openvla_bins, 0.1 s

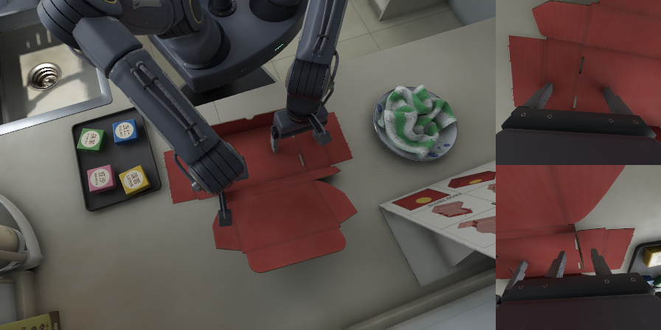R -65 27 735, -7 10 99, -97 23 -9, 48. L 120 -60 806, 3 44 90, -95 30 -12, 100. Base. Camera 748, 0 -35 -94

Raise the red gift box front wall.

128 128 128 128 128 128 112 128 128 128 128 128 128 232 128 128 128
